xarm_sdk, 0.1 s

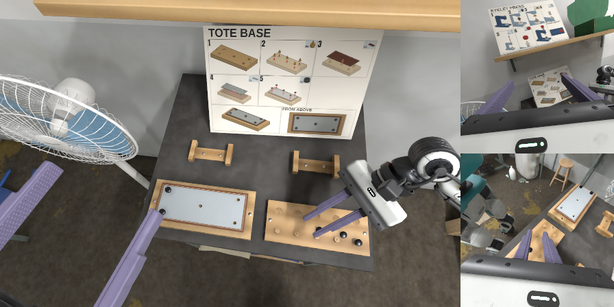R 411 -157 90, -8 69 -72, 99 12 1, 28. L 488 148 424, 75 -66 -7, -66 -75 -7, 128. Base. Camera 364 10 691, 42 -6 -90, -31 -95 -8
right.set_servo_cartesian([411.2, -156.7, 89.8, 179.2, -44.0, 97.5])
right.set_gripper_position(187)
left.set_servo_cartesian([487.8, 148.1, 424.1, -133.4, -84.2, -87.8])
left.set_gripper_position(850)
base.move(0.0, 0.0, 0.0)

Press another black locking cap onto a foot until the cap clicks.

right.set_servo_cartesian([400.9, -177.4, 63.2, 180.0, -44.0, 99.3])
left.set_servo_cartesian([488.0, 148.2, 423.9, -133.8, -84.2, -87.4])
base.move(-0.1, 0.0, 0.0)
